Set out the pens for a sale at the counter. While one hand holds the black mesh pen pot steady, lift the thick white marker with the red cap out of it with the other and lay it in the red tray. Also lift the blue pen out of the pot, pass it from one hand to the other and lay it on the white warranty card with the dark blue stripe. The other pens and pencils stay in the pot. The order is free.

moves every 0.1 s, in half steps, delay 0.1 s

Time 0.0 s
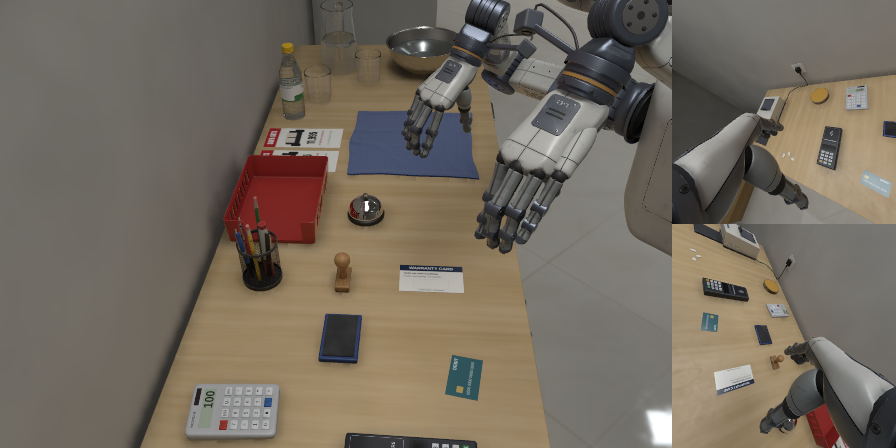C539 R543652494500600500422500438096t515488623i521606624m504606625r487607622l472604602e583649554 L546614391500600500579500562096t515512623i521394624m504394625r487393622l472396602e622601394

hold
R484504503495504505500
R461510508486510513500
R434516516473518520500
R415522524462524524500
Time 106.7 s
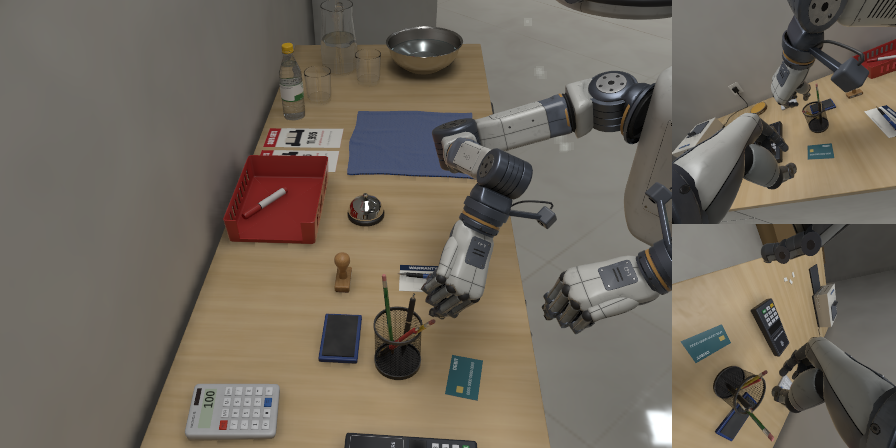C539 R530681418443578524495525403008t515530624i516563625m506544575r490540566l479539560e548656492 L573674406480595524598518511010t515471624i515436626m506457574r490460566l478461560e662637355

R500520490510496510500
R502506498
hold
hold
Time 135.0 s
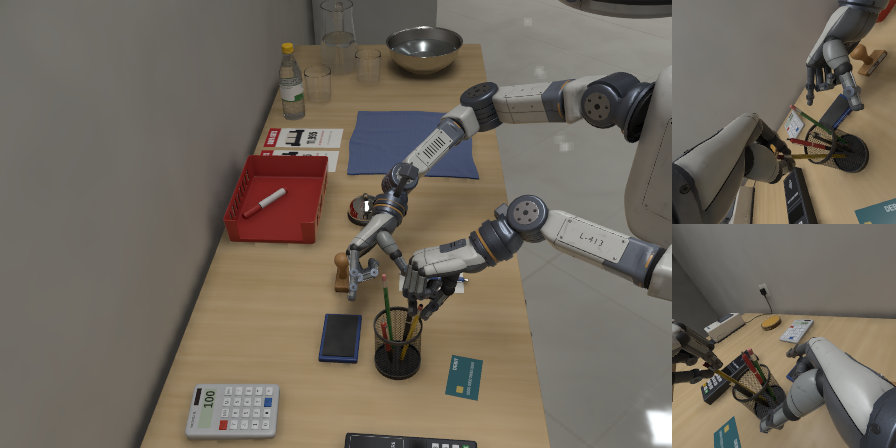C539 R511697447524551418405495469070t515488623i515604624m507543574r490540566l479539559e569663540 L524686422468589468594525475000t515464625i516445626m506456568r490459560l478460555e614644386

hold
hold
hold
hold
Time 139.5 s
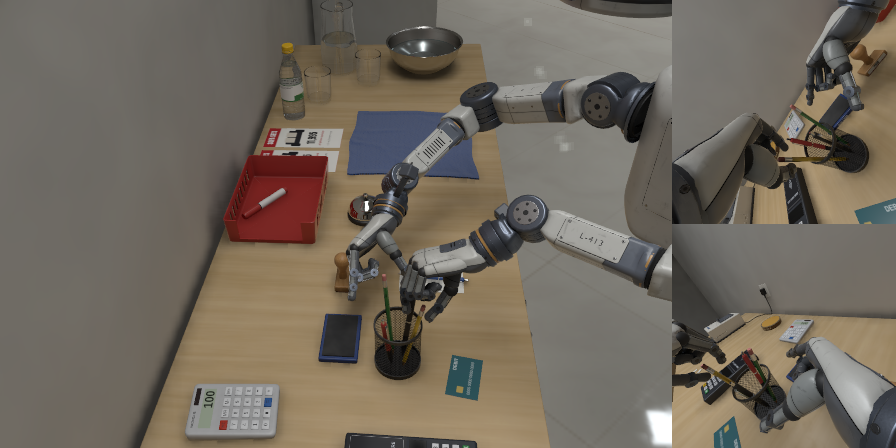C539 R511697447524551418405495469070t515488623i515604624m507543574r490540566l479539559e569663540 L524686422468589468594525475011t515471625i515435626m506456574r490460566l479461560e614644386

Lr500501501
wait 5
L504502499t500505500i500495500
L508502498
Lt500505500
L502498500
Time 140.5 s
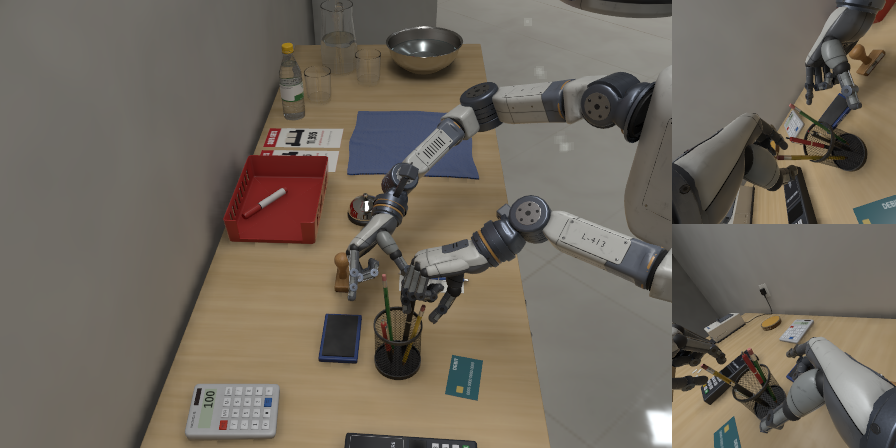C539 R511697447524551418405495469070t515488623i515604624m507543574r490540566l479539559e569663540 L525687422468589468594525475017t515476625i515431626m506456574r490460566l479461560e614645386

L502486498
L503472495
L507464494
L509462494
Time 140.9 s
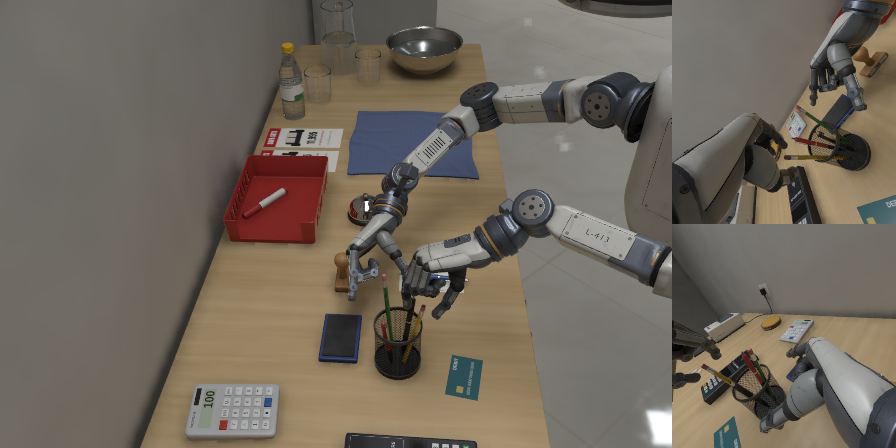C539 R511697447524551418405495469070t515488623i515604624m507543574r490540566l479539559e569663540 L526682422468589468594525475018t515477625i515430626m506456574r490460566l479461560e615642384

L519456492
Re498500500 L532450489e519468474
L554452483e531468461
L574458481e545474450
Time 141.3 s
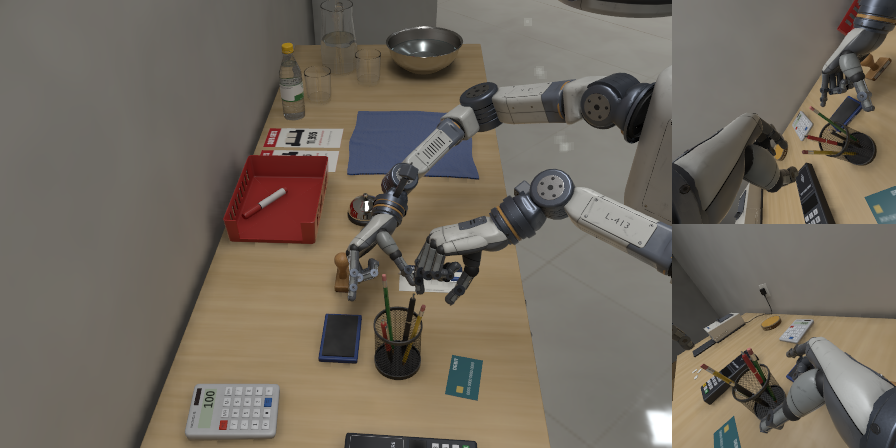C539 R511697447524551418405495469070t515488623i515604624m507543574r490540566l479539559e569663540 L533672419468589468594525475018t515477625i515430626m506456574r490460566l479461560e619636379

L584470481e551480449
L582484483
L569488486500500500500
L551494489
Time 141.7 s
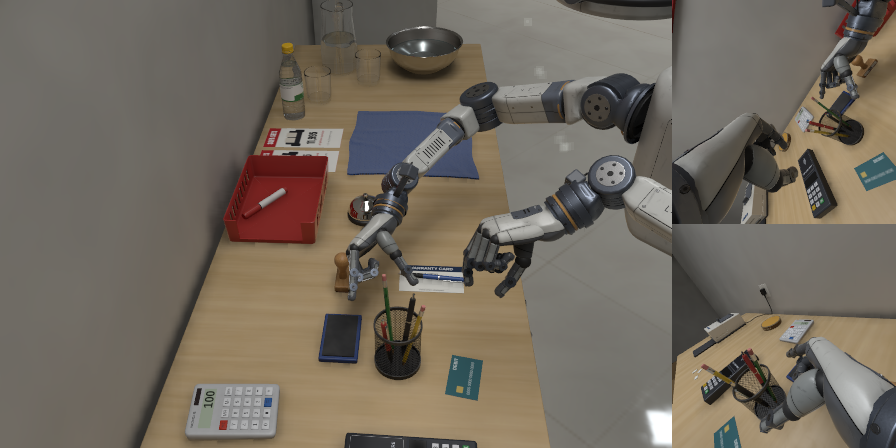C539 R511697447524551418405495469070t515488623i515604624m507543574r490540566l479539559e569663540 L550667415467589468593526475019t515477625i515430626m506456574r490460566l479461560e630633369

L527500492
L510502498
hold
L500500500
hold
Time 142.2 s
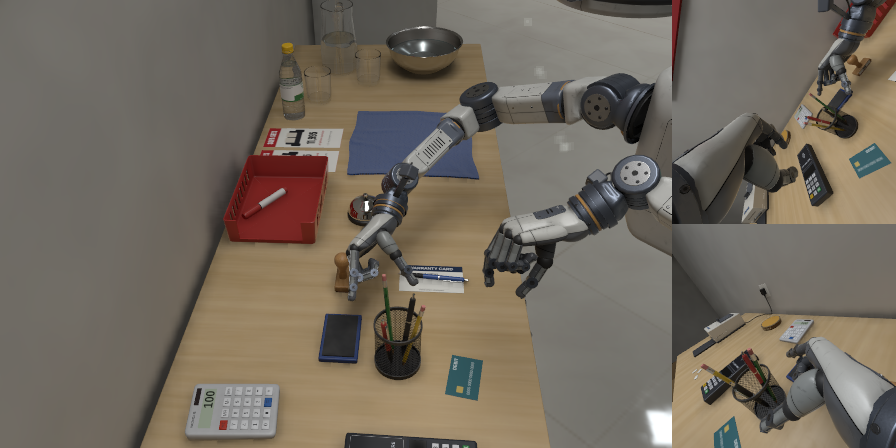C539 R511697447524551418405495469070t515488623i515604624m507543574r490540566l479539559e569663540 L554666414468589468594525475019t515477625i515430626m506456574r490460566l479461560e632633367

Rm499500503
Ri502502500m499500517r500498508l500499503
Ri504502500m498518539r498507535l501498520
Ri505502500m498551547r496537553l498517543
Ri504501500m499556534r496558546l493552544
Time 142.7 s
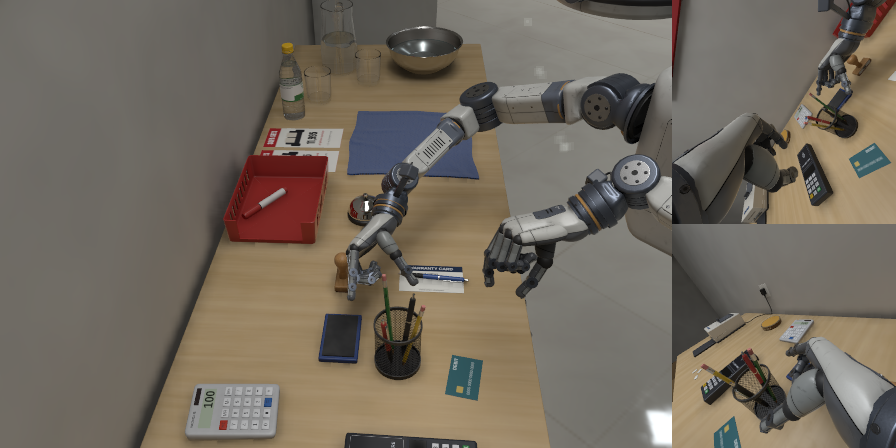C539 R511697447524551418405495469079t515488623i519606624m504559613r489546601l480537581e569663540 L554666414468589468594525475019t515477625i515430626m506456574r490460566l479461560e632633367

Rm500541512r498559521l490563523
Rm500520500r501535502l495545502
Rm500510499r501516498l499521494
Rl501509496
